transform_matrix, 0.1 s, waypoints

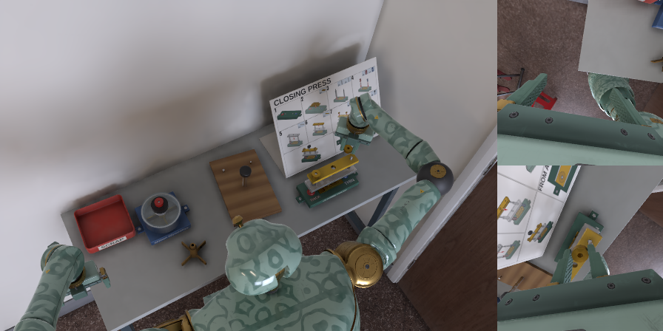R 478 -490 177, 1 1 -100, -69 -73 -1, 27. L 335 399 232, 0 0 -100, 0 -100 0, 110. Base. Camera -220 235 1559, 47 -25 -85, -42 -91 3
right matrix: 0.726 -0.688 0.010 0.478 -0.688 -0.726 0.009 -0.490 0.001 -0.014 -1.000 0.177; gripper: 0.027
left matrix: 1.000 0.000 0.005 0.335 0.000 -1.000 0.002 0.399 0.005 -0.002 -1.000 0.232; gripper: 0.110
base: 0.000 0.000 0.000

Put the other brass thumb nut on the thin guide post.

right matrix: 0.794 -0.608 0.009 0.474 -0.608 -0.794 0.002 -0.510 0.007 -0.007 -1.000 0.170; gripper: 0.000
left matrix: 1.000 0.000 0.001 0.335 0.000 -1.000 0.000 0.399 0.001 0.000 -1.000 0.231
